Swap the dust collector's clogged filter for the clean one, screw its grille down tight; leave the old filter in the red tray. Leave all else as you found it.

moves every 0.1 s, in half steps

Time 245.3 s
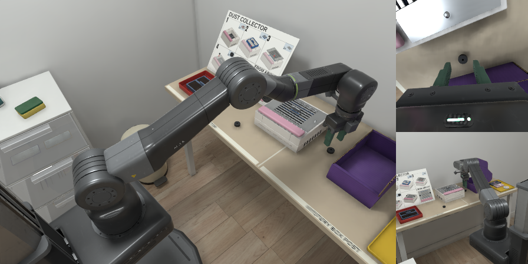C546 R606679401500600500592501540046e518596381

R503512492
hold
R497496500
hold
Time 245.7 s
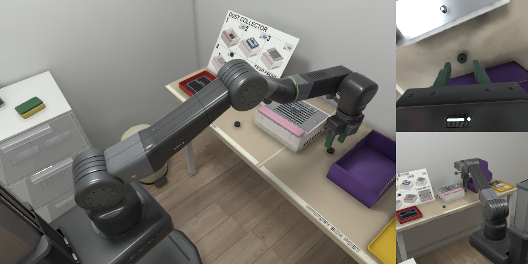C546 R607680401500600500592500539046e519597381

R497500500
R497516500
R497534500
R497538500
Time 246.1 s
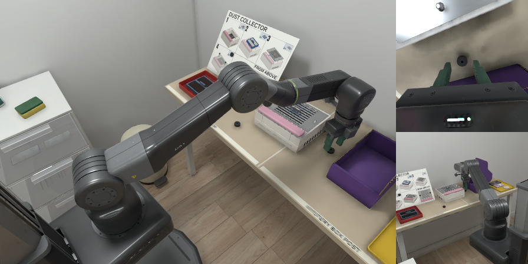C546 R607685401500600500592500539046e520599381

R499532502
R497522500
R497518500
hold
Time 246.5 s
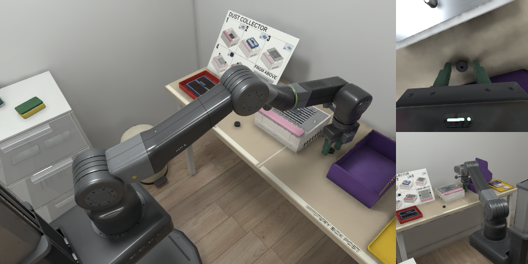C546 R607691401500600500592500539046e521602382

R497502500
hold
R498498499500500500464
hold
hold
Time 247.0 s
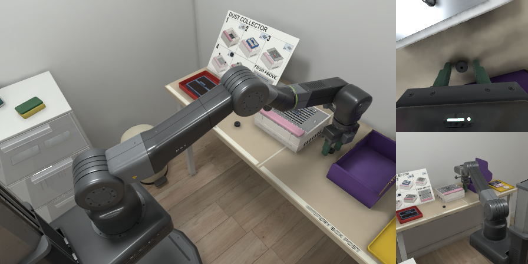C546 R607691401500600500592500539046e521602382

hold
hold
hold
hold
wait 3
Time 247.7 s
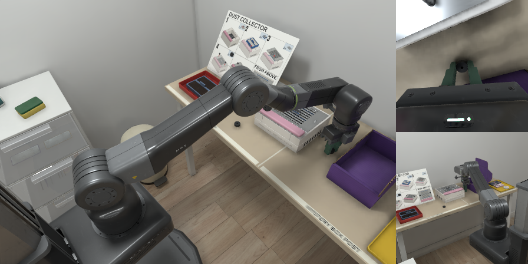C546 R607691401500600500592500539023e521602382

R497480500
R496458502500494500500
R491436509501472498500
R485424517500444500500
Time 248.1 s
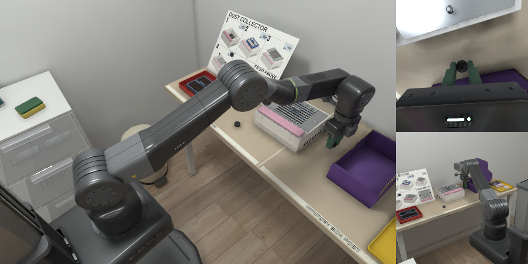C546 R606681402500600500585500553023e519598381

R481414526500418500500
R478414534500404500500
R472434542500408500500
R466460550500418500500
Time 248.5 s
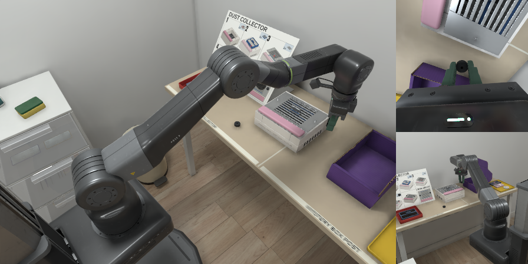C546 R601666410500600500534500594023e514589384

R463480555500430500500
R465490556500444500500
R472500542500468500500
R484510523500488500500
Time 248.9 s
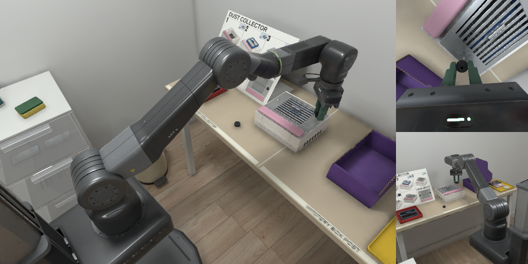C546 R595665420500600500500500600023e510586389

R493508507
R496504502
hold
hold
R497504500
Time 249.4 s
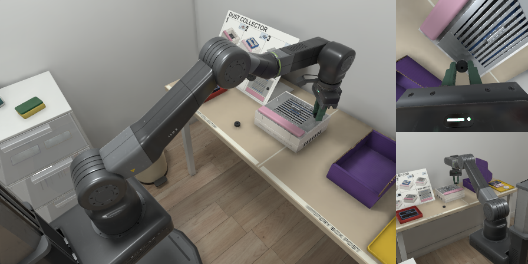C546 R595666421500600500500500600023e509586390

R497510500
R497510500
R497508500
R498506499
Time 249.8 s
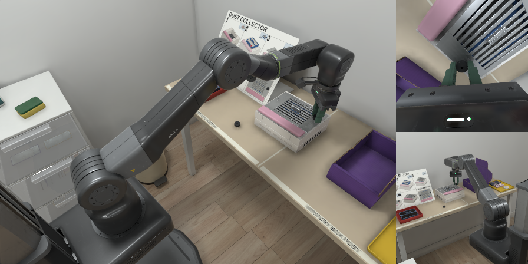C546 R594668421500600500500500600023e510587390

R498506499
R498504499
R497504500
R497504500
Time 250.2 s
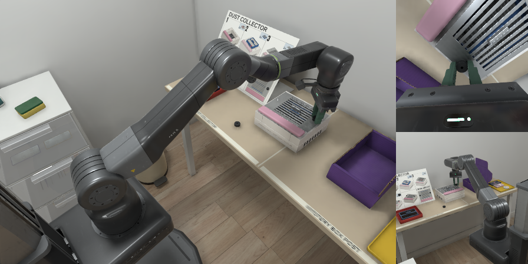C546 R594670421500600500500500600023e510588390

R497504500
R497502500
R497500500
hold
hold
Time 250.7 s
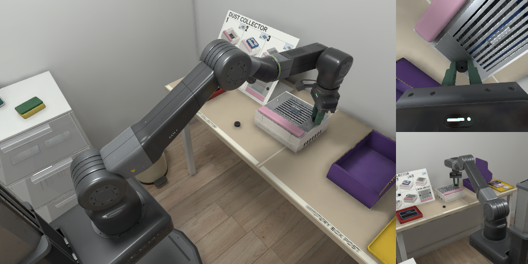C546 R595671421500600500500500600023e510588390

R497498500500548500500
R497498500500596500500
R497498500500614500500
R497498500500614500500
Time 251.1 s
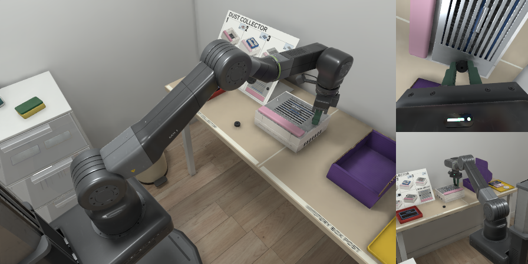C546 R595671421500600500554500584023e510588390

R497498500500616500500
R497498500500616500500
R497498500500616500500
R497498500500616500500
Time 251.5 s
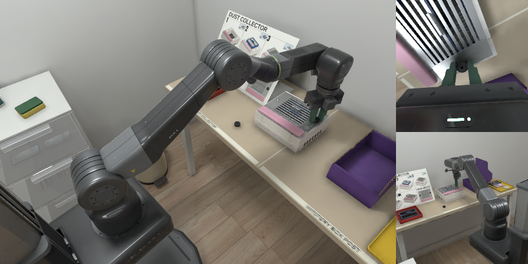C546 R594671421500600500599500513023e510588390

R497498500500616500500
R497498500500616500500
R497498500500616500500
R497498500500616500500
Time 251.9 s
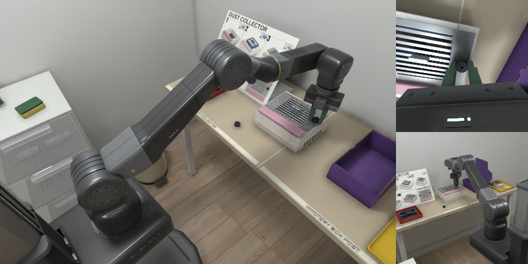C546 R594671421500600500574500433023e510588390

R497498500500616500500
R497498500500616500500
R497498500500616500500
R497498500500616500500
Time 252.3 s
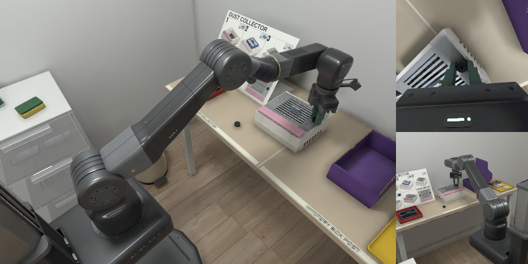C546 R594671421500600500496500400023e510588390

R497498500500616500500
R497498500500616500500
R497498500500616500500
R497498500500616500500
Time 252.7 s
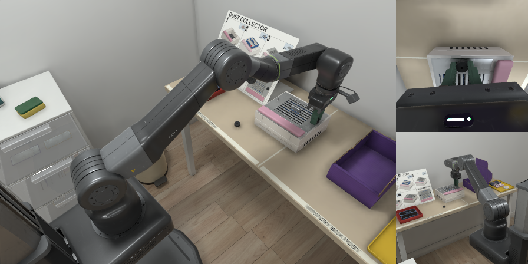C546 R594671421500600500421500439023e510588390

R497498500500616500500
R497498500500616500500
R497498500500616500500
R497498500500608500510
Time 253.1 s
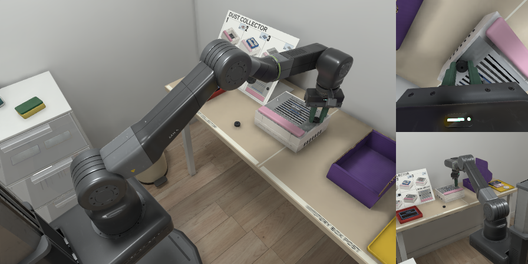C546 R595671421500600500402500521023e510588390

R497498500500568500500
R497498500500524500500
R497498500500504500500
hold
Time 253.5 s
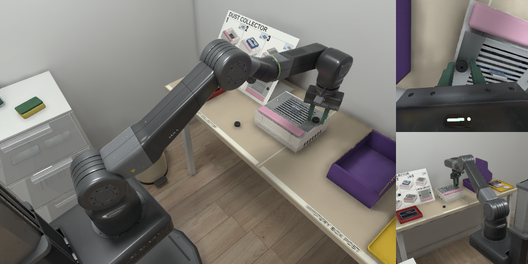C546 R594671421500600500413500550033e510588390

hold
R498498499500492500500
R498498499500452500500
R498498499500408500500
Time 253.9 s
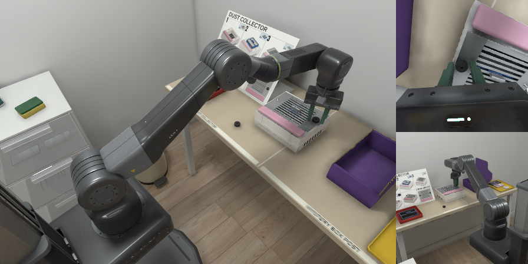C546 R595671421500600500407500536033e510588390

R497498500500388500500
R497498500500384500500
R497498500500384500500
R498498499500384500500
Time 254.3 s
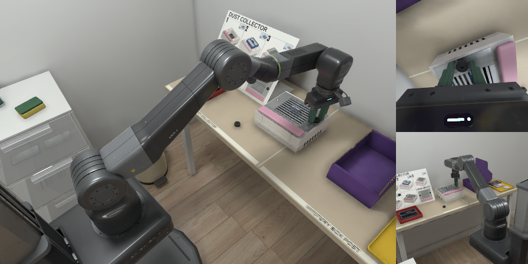C546 R594671421500600500412500453033e510588390

R498498499500384500500
R498498499500384500500
R497498500500384500500
R496498499500384500500
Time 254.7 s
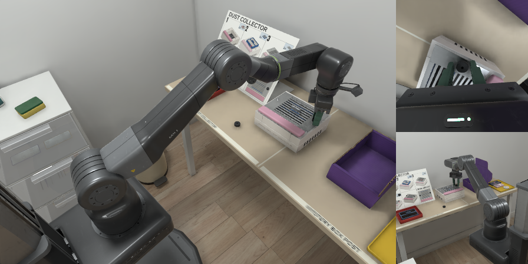C546 R595671421500600500479500402033e510588390

R496498499500384500500
R498498499500384500500
R498498499500384500500
R498498499500384500500
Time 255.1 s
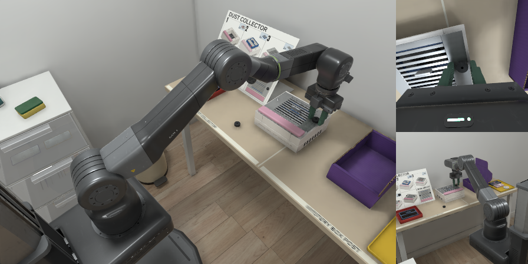C546 R594671421500600500562500421033e510588390

R497498500500384500500
R497498500500384500500
R497498500500384500500
R498498499500384500500
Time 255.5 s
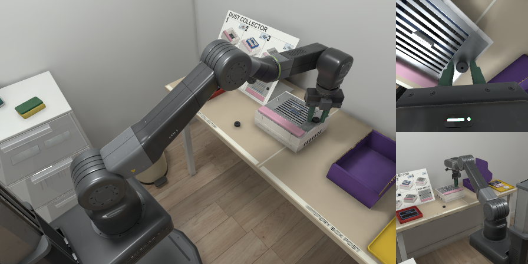C546 R594671421500600500600500497033e510588390

R498498499500384500500
R498498499501384498500
R497498500501384498500
R497498500500384500500
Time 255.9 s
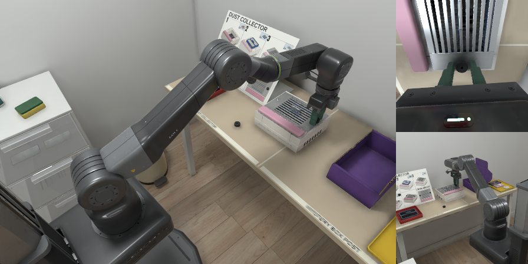C546 R595671421500600500567500574033e510588390

R497498500500384500500
R498498499500392500477
R498496499500434500500
R497498500500476500500
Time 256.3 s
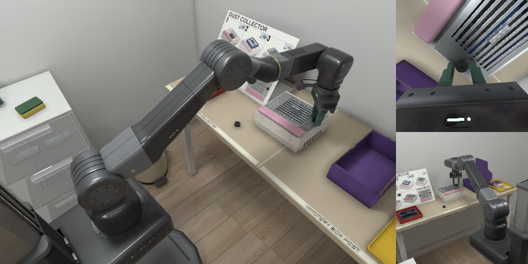C546 R595671421500600500501500600030e510588390

hold
hold
hold
R497500500501508498500
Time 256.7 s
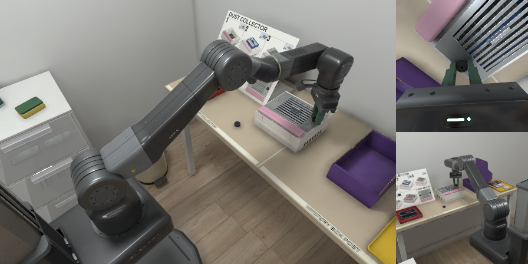C546 R595671421500600500500500600023e510588390

R497500500501550498500
R497500500500592500500
R497500500500612500500
R497500500500616500500
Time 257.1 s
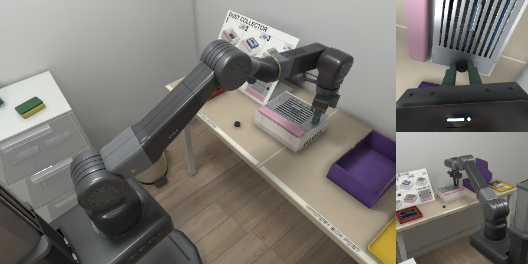C546 R595671421500600500562500578023e510588390

R497500500500616500500
R497500500500616500500
R497500500500616500500
R497500500500616500500
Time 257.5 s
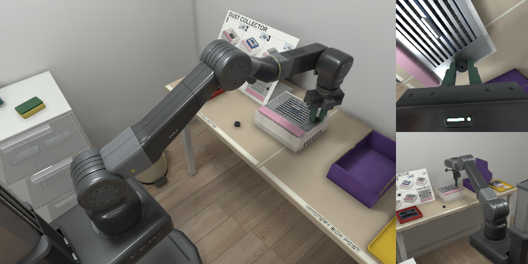C546 R595671421500600500600500503023e510588390

R497500500500616500500
R497500500500616500500
R497500500500616500500
R497500500500616500500
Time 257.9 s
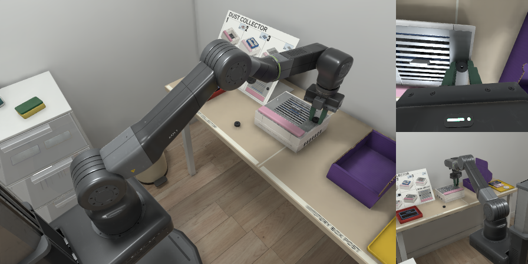C546 R594671421500600500566500425023e510588390

R497498500500616500500
R497498500500616500500
R497498500500616500500
R497498500500616500500
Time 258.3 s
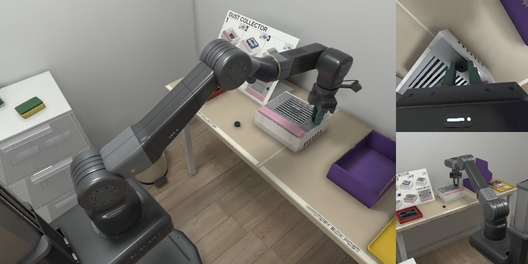C546 R594671421500600500485500401023e510588390

R497498500500616500500
R497498500500616500500
R497498500500618500500
R497498500500618500500
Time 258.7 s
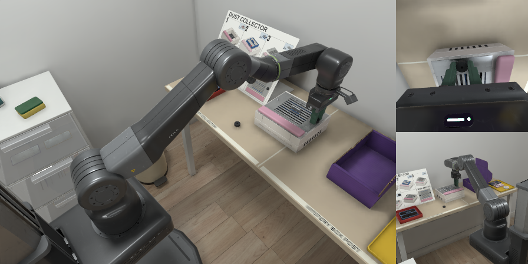C546 R594671421500600500414500448023e510588390

R497498500500616500500
R497498500500616500500
R497498500500616500500
R497498500500608500510
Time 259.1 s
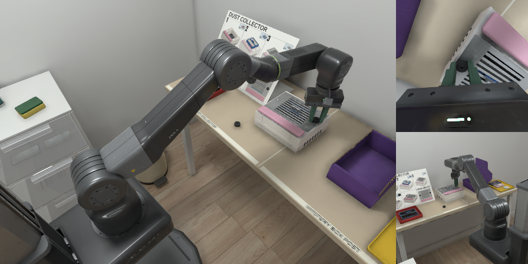C546 R595671421500600500405500531023e510588390

R497498500500568500500
hold
hold
hold
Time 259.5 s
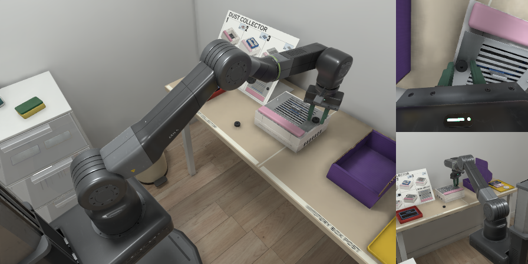C546 R594671421500600500413500549033e510588390

hold
hold
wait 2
R498498499500452500500
R498498499500404500500
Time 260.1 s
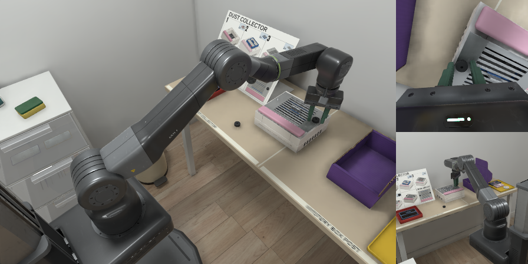C546 R595671421500600500404500527033e510588390

R498498499500386500500
R498498499500384500500
R497498500500384500500
R496498499500384500500
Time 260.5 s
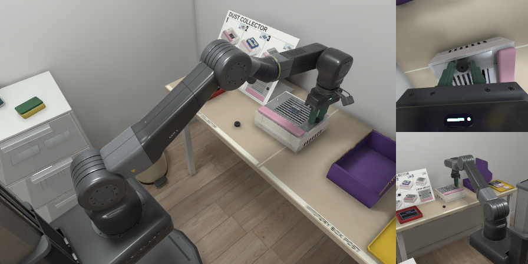C546 R595671421500600500417500444033e510588390

R496498499500384500500
R498498499500384500500
R498498499500384500500
R498498499500384500500
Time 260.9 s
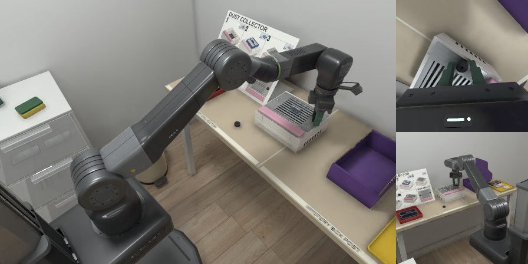C546 R594671421500600500490500400033e510588390

R497498500500384500500
R497498500500384500500
R497498500500384500500
R498498499500384500500
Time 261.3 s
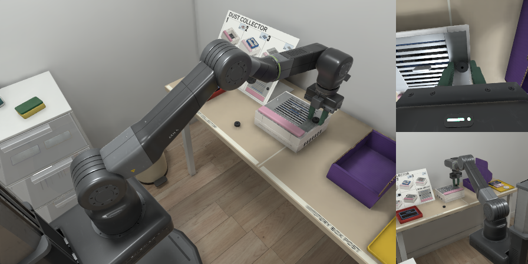C546 R594671421500600500570500428033e510588390

R498498499500384500500
R497498500500384500500
R497498500500384500500
R497498500500384500500
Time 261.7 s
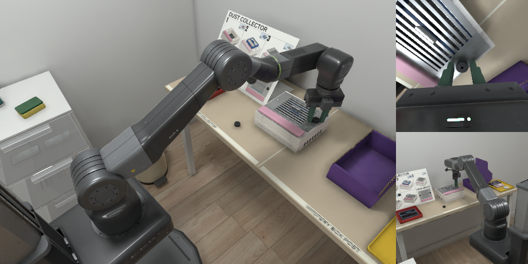C546 R594671421499600500600501508033e510588390

R498498499500384500500
R498498499501384498500
R498498499501384498500
R497498500500384500500
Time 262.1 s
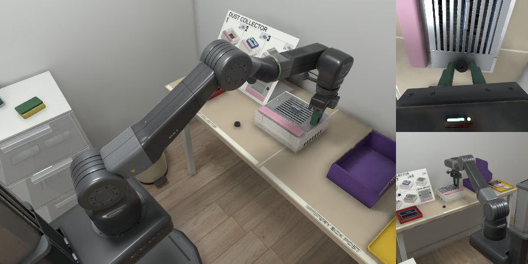C546 R595671421500600500558500581033e510588390

R497498500498384499500
R497500500501392498477
R497498498500434500500
R498498499500476500500
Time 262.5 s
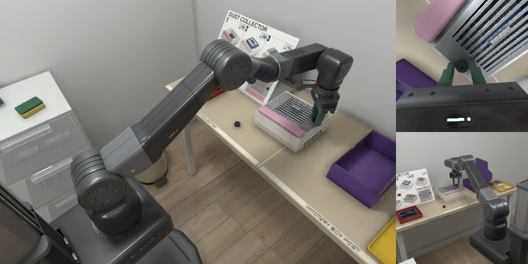C546 R594671421500600500500500600025e510588390

hold
R497498500
hold
R497498500500510500500
R497498500500550500500
